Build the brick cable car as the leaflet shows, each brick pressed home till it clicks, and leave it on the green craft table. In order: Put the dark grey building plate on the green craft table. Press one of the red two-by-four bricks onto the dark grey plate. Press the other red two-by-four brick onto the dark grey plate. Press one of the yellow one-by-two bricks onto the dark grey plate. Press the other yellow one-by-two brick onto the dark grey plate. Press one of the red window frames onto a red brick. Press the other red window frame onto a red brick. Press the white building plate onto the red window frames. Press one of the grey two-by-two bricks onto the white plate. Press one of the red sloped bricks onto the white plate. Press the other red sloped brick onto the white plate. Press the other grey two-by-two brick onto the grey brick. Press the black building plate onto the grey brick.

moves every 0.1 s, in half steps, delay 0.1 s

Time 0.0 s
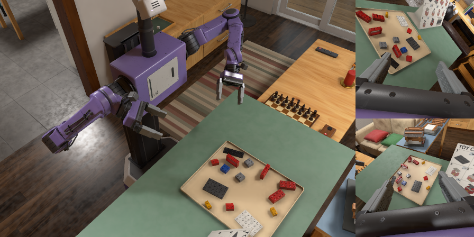C548 R477711430586549486488493401094e370742445 L546754498485547413407464496094e562731630

hold
B500500497
B500500489
B500500478
R498500500 B499500466
L498500498 B499500455
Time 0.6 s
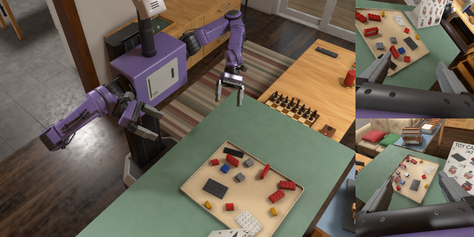C548 R470711428585549481482493402094e363742449 L542754493481547414407464501094e566731623

R496500500 B499500446
B499500438
R498500500 B498500432
L498500500 B498500426
B498500422
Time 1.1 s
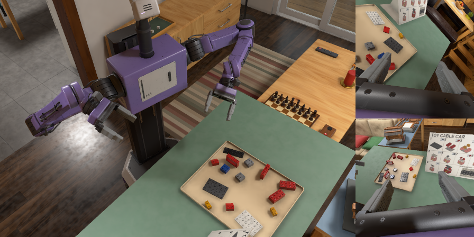C548 R436711428577549459457493410094e341743473 L523754471459547422410464525094e579731595

B499500420
R498500500 B499500419
L500500498 B498500420
B498500422
B498500426
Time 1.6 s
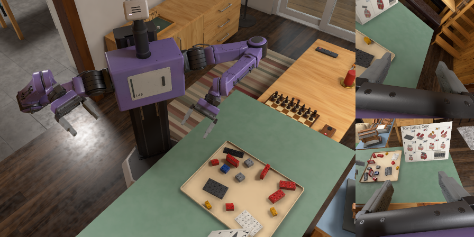C548 R403711436564549441435493424094e322743508 L498754455440548436420464548094e584730555

B499500432
R502500498 L502500500 B499500439
B499500448
B499500457
R502500500 B499500467
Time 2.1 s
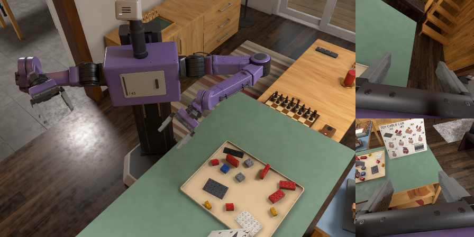C548 R378711449550548428421493440094e314743537 L475754448428548450432464564094e581730527

B500500478
R504500498 L504500500 B500500489
hold
hold
hold
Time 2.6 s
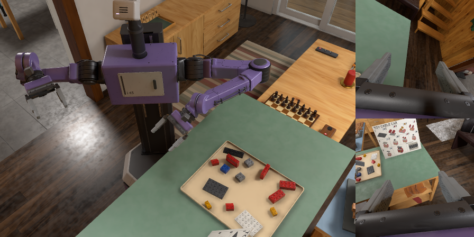C548 R374711452547549426418493443094e314742542 L471754447426547453435464567094e580731522

hold
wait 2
L502504498502498498500
L511516491506494494500
L523536479517488487500
L542562464527476480500
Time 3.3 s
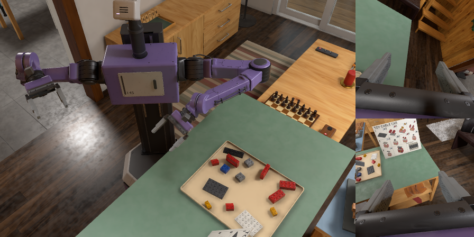C548 R374711452547548426418493443094e314742542 L473756445428551453432464564094e580730521

L565584450538462470500e490492465
L588600439544448463500e487494455
L610606432549432459500e479492445
L628604430547416457500e476494438
L640594432543402456500e470498432
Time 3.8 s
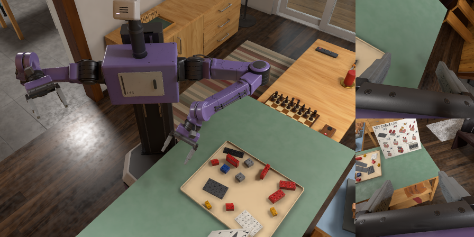C548 R374711452547549426418492443094e314742542 L488774435458577453410468528094e577728512

L642580438533394458500e466504430
L635564448522388461500e466510432
L621548461512390465500e466516436
L602534472504394470500e462520438
L581526483497406476500e469520450
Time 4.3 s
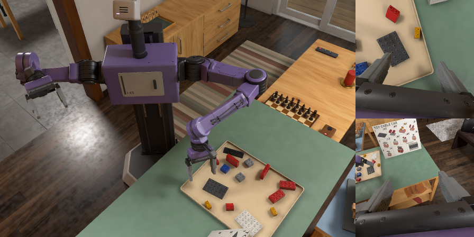C548 R374711452547549426418493443094e314742542 L516789424515591461412494452094e570731499

L561518490493422480500e474518460
L542512497491442485500e476514469
L524508499493464490500e483510479
L512504501496482496500
hold
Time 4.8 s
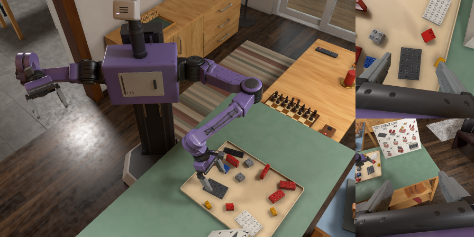C548 R374711452547549426418493443094e314742542 L527793422542586471443500418094e566734493

L500500500500498500500
L500500500
hold
L500500500500500500490
L502508500
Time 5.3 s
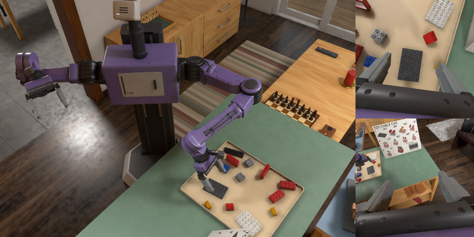C548 R374711452547549426418493443094e314742542 L527793422543586472445500417084e566734492

L502520500
L504538500
L506554500
L506564502
L508566502500498500500
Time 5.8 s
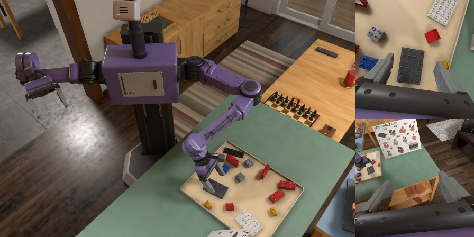C548 R374711452547549426418493443094e314742542 L528801422543586472445500417084e566737492

L506558502
L504548502
L502534500
L500520500
hold
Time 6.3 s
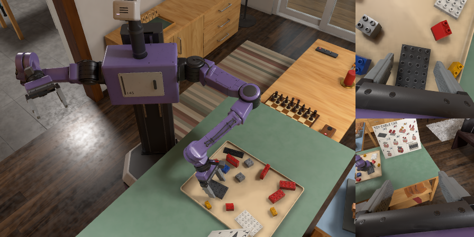C548 R374711452547549426418493443094e314742542 L529810422543586472446500416084e565740491

hold
L500502500500500500464
hold
hold
hold
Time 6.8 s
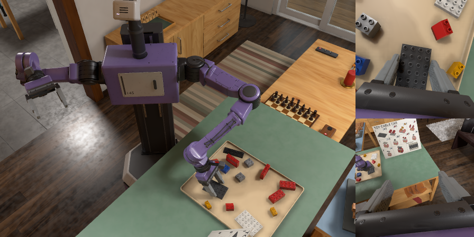C548 R374711452547549426418493443094e314742542 L529811422543586472446500416063e565741491

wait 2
L502490502
L508480502
L526464508
L549454513500498500500
L581452523500496500500
L606458530500494500500
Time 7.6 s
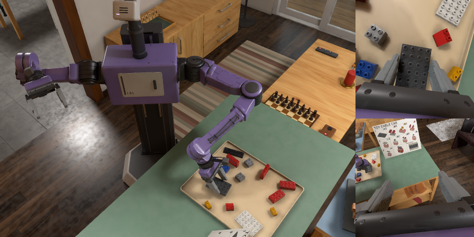C548 R374711452547548426418493443094e314742542 L535804424543586472446500416063e570738497

L622464535500494500500
L628468538500492500500
L630472540
L632478540500492498500
L632486538
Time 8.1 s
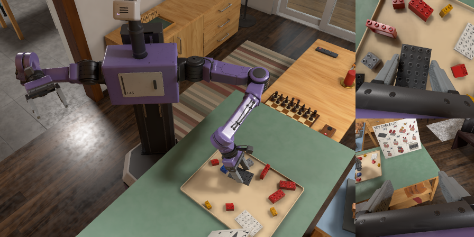C548 R374711452547548426418493443094e314742542 L564797433544586474451500413063e579737518

L632492538500492498500
L634496538
L634498540500492500500
L632502540500492500500e506506566
L632504540500492500500e505502556
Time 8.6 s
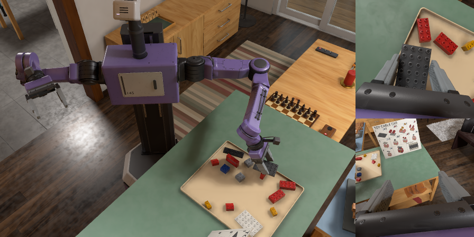C548 R374711452547548426418493443094e314742542 L592796441546586477455500411063e582739535

L626514538500494500500
L620526535500494498500
L606538530
L591548525500496498500
L569552520500496500500
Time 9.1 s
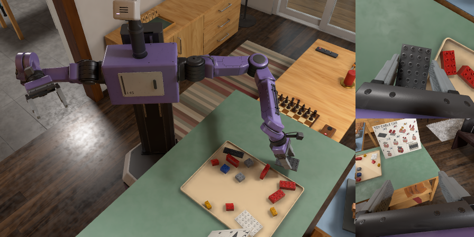C548 R374711452547549426418493443094e314742542 L614802448547586479458500409063e582740542

L549550515
L527540510
L514532505
L504522502
L502514500
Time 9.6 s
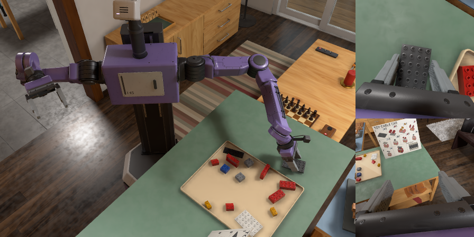C548 R374711452547549426418493443094e314742542 L620811450547586479459500409063e582740541

L500508500
L500506500
hold
hold
L500502500500500500511
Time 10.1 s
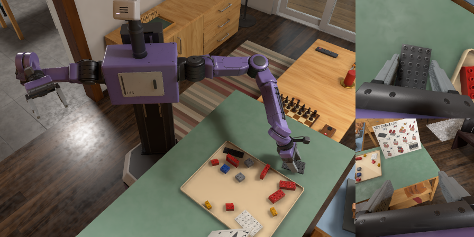C548 R374711452547548426418493443094e314742542 L620812450547586479459500409063e582740541

hold
hold
hold
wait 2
L498488498
L494476492500504500503
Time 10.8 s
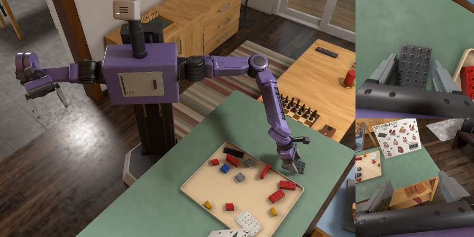C548 R374711452547549426418493443094e314742542 L620812450547586479459500409074e582740541

L481460475500512500500
L467450454498520498500
L448450429498530498500
L435458412498538496503
L426470399498544496500
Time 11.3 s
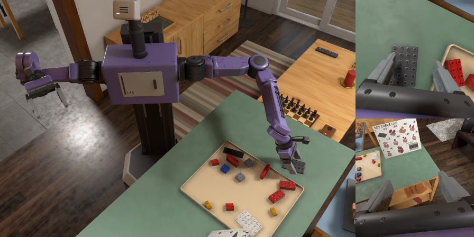C548 R374711452547548426418493443094e314742542 L613803440544585471446500416080e582740537

L422480395498546496500
L422486395496546498500
L424490397496546498504
L428498404496542498500
L435504416496538498500
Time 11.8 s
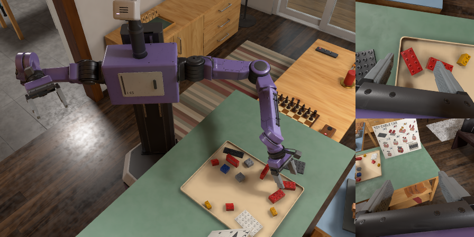C548 R374711452547549426418493443094e314742542 L599800420535584458423500436084e581738524

L452510439498528500500
L470512462498518500500
L487510483
L494506494
hold
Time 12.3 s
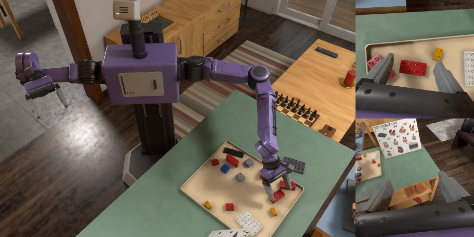C548 R374711452547549426418493443094e314742542 L591802409529583452414500449084e579737517

L500500500
hold
hold
L500512502500498500493
L502524504
L500536504500498500500
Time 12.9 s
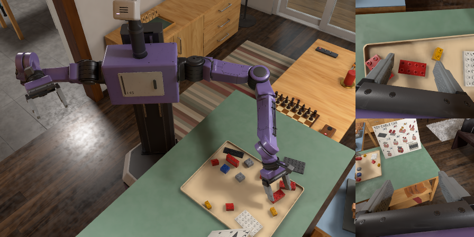C548 R374711452547549426418493443094e314742542 L591803409529583452414500448077e579737517

L500536502
L500528500
L500518500
hold
hold
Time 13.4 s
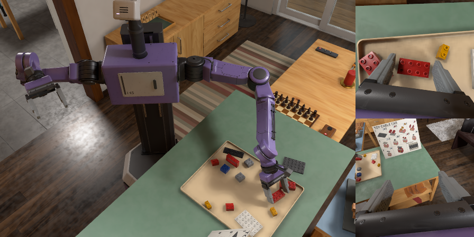C548 R374711452547549426418493443094e314742542 L591809410529583452415500448077e579738516

hold
L500500500500500500472
hold
hold
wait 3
L500488500
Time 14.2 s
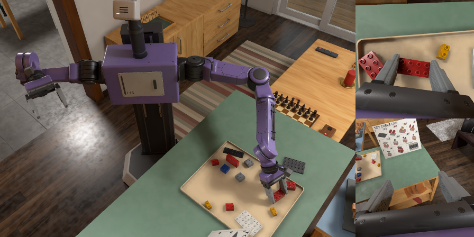C548 R374711452547549426418493443094e314742542 L591809410529583452415500448062e579738516

L502476502
L509454511500496500500
L519440523500490500500
L539442546500478500500
L558456568500470500500
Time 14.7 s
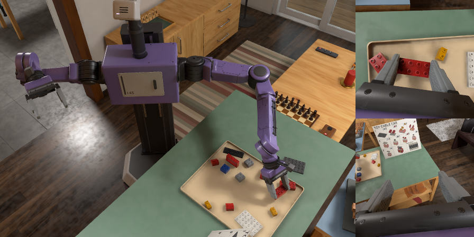C548 R374711452547549426418493443094e314742542 L595799414533583454419500442062e580737521

L573476586500462500500
L581490595500458500500
L584500599500454500500
L584504599500454500500
L580508597502456500500
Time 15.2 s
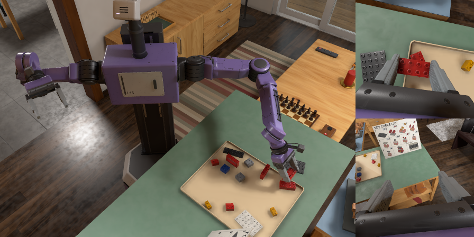C548 R374711452547549426418493443094e314742542 L612797434545583466440499420062e582739535

L573514590502460500500e503502546
L562520576502466500500
L549524559500474500500
L534524538500482500500
L519520523
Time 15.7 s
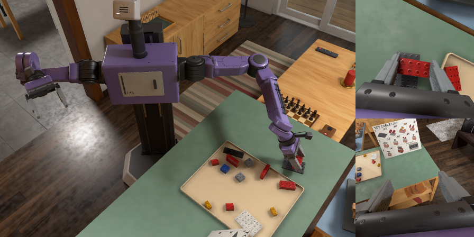C548 R374711452547549426418493443094e314742542 L622801447550583476457500410062e582740542

L509512511
L504506504500498500500
hold
hold
hold
L506502496
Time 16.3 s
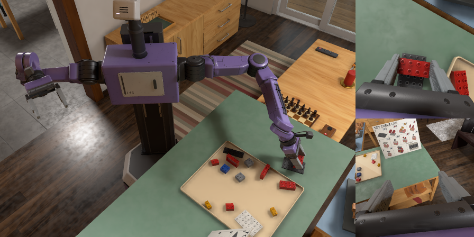C548 R374711452547549426418493443094e314742542 L623803449551583477459500409062e582740543

L514506493
L521510489
L523512489500500498500
L517512491
L508514496
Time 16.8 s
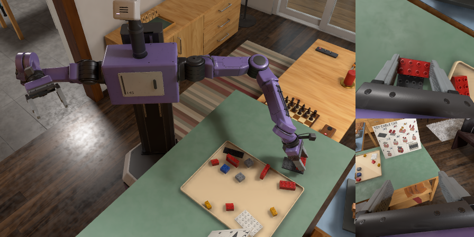C548 R374711452547549426418493443094e314742542 L627805447551583477459500409062e582740540

L502512498500500500500
L500510500
L500508500
L500508500
L500510500
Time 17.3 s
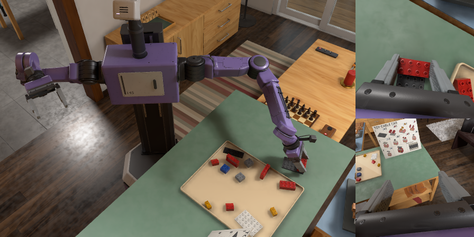C548 R374711452547549426418493443094e314742542 L627807447551583477459500409062e582740539

L500512500
L500514500500500502500
L500520500
L500526500502500504500
L500530500
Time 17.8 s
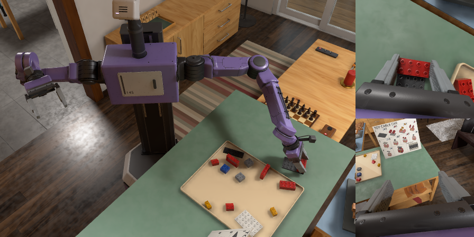C548 R374711453547548426418493443094e314742542 L627807447552582477459500409062e582740538

hold
L500526500504500504500
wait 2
L500512502502500502500
L500504502500500502512
L500500502
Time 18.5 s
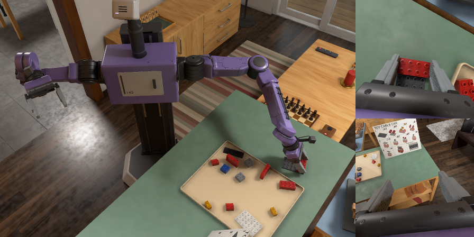C548 R374711452547548426418493443094e314742542 L627808447552583477459500409062e582740538

L502496500500500500500
hold
hold
hold
L500502498
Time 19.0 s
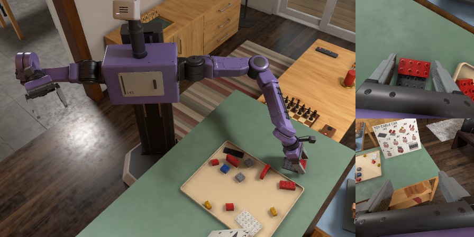C548 R374711452547548426418493443094e314742542 L627808447551583477459500409074e582740539

hold
hold
hold
L500488500
L498478498500502500500
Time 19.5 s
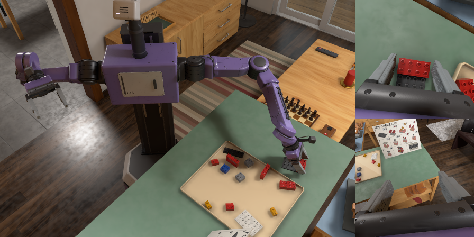C548 R374711452547548426418493443094e314742542 L627808447551583477459500409074e582740539

L494464492500510500500
L489458487500520500500
L481464479500532500500
L476476473500540500503
L474488468500546500500
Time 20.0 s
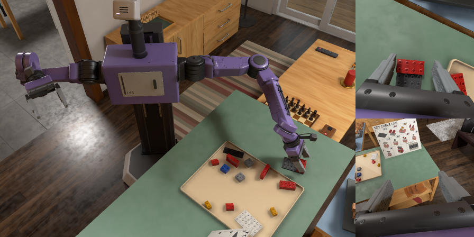C548 R374711452547549426418493443094e314742542 L625801444548583471448500414074e582740541

L472492466500548500500
L470496466500548500500
L470496466500548500500
L470496468500548502500
L470496468500548502503
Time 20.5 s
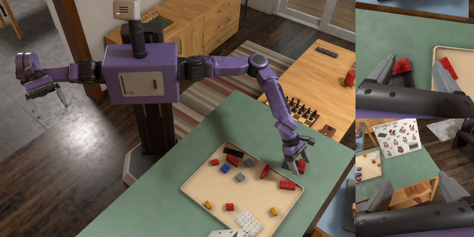C548 R374711452547549426418493443094e314742542 L618800437534583456420501440077e582741542

L470496468500548500500
L470496468498548500500
L468496470498548500500
L468498470500548500500
L468498470500548500500
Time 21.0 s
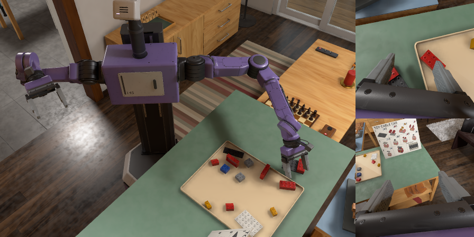C548 R374711452547549426418493443094e314742542 L613799431518583447405500468080e582740540

L470500472500548500503
L470500472500548500500
L469502474500548500500
L469504474500544500500
L473508478500540500500
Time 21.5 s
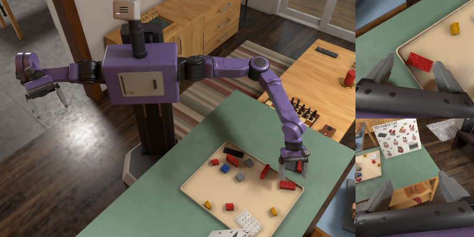C548 R374711452547549426418493443094e314742542 L606799425499583445400500502083e582739533

L481512483500528500500
L489514489500518500500
hold
hold
hold
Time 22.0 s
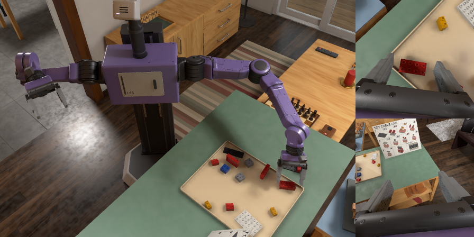C548 R374711452547549426418493443094e314742542 L603801422490583445402500518083e582739529

hold
L500512500500500500490
L498524500
L498536500
L498538500
L500530502
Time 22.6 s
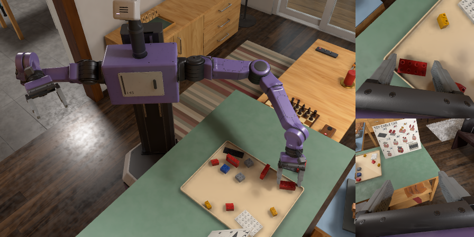C548 R374711452547549426418493443094e314742542 L603806422490583446402500519073e581739528

L500520502
hold
hold
hold
L500500500500500500475
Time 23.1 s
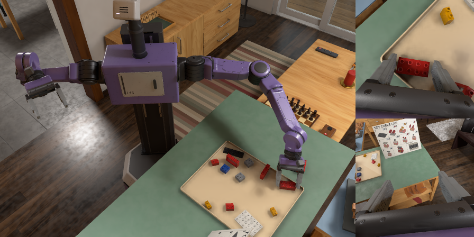C548 R374711452547549426418493443094e314742542 L603809422490583445402500518073e581739528

hold
hold
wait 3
L500490500
L500478502500498500500
L502464506500490500500
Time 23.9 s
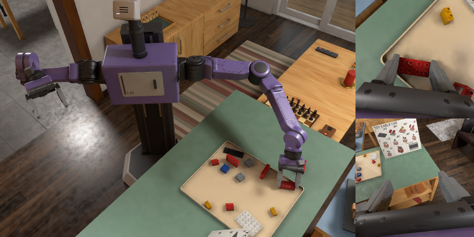C548 R374711452547549426418493443094e314742542 L603808422490583445402500518062e581739528

L505460514500482500500
L509468525500470500500
L512476529500460500500
L512486533500454500500
L514490535500452500500
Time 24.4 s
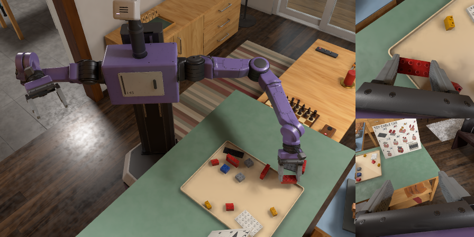C548 R374711452547549426418493443094e314742542 L605802427502583445400500497062e582740537

L514492537500452500500e501500542
L514492539500452500500
L514492539500452500500
L514492537500452500500
L514492539500452500500
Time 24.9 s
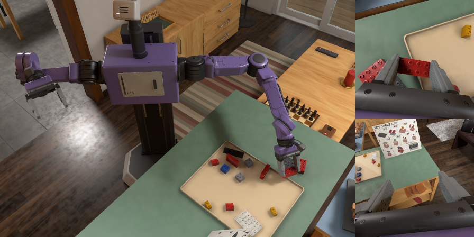C548 R374711452547549426418493443094e314742542 L607800435521583449407500463062e582741545

L512494539500452500500
L512496541500452500500
L512500541500452500500
L514502541500450500500
L512506541500452500500
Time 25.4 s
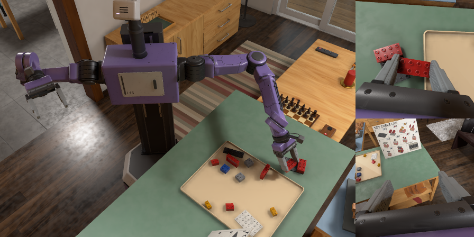C548 R374711452547549426418493443094e314742542 L610799444539583460428500430062e581741548

L512506541500452500500
L511508543500452500500
L510510539500454500500
L508512535500460500500
L507514524502472500500
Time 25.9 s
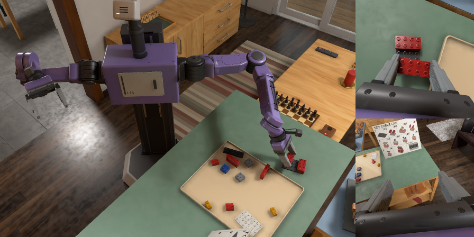C548 R374711452547549426418493443094e314742542 L612801452549583474454500411062e581741549

L503514516502482500500
L502510508
hold
hold
hold
L500508500
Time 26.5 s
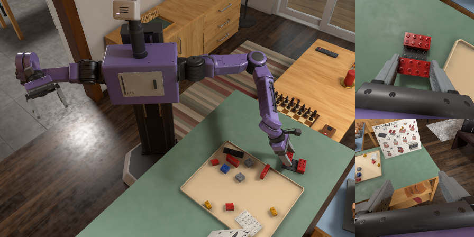C548 R374711452547549426418493443094e314742542 L612803454551583478459500409062e581741548

L498514500
L498518500
L500518500
L500514500
L500512500
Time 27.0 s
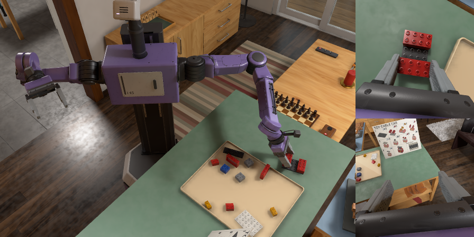C548 R374711452547549426418493443094e314742542 L612806453551583478459500409062e581741547

L500508500
L500508500
L500510500
L500512500
L500516500500500502500
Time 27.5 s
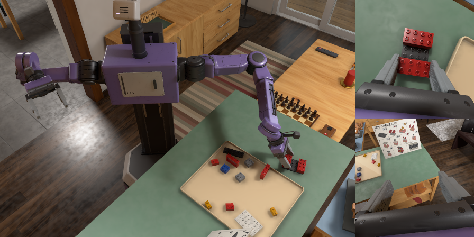C548 R374711452547548426418493443094e314742542 L612807453551583477459500409062e581741547

L500520500
L500526500
L500530500502500504500
hold
hold
